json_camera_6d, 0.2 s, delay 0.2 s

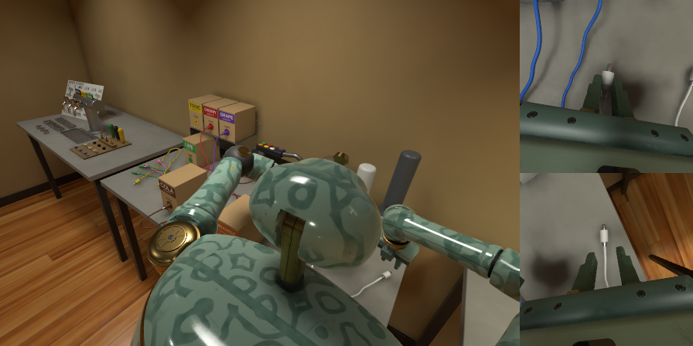R 407 273 793, 24 71 66, 62 41 -66, 30. L 268 224 934, 37 60 71, 59 44 -68, 16. Base. Camera 732, 4 -86 -51
{"right": {"position": [0.407, 0.273, 0.793], "rotation": [0.744, -0.572, 0.344, 0.624, 0.413, -0.663], "gripper": 0.030}, "left": {"position": [0.268, 0.224, 0.934], "rotation": [0.719, -0.667, 0.195, 0.590, 0.438, -0.679], "gripper": 0.016}, "base": [0.000, 0.000, 0.000]}

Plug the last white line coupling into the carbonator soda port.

{"right": {"position": [0.405, 0.278, 0.798], "rotation": [0.749, -0.592, 0.297, 0.601, 0.418, -0.681], "gripper": 0.030}, "left": {"position": [0.268, 0.224, 0.934], "rotation": [0.720, -0.666, 0.195, 0.590, 0.438, -0.679], "gripper": 0.000}, "base": [0.000, 0.000, 0.000]}
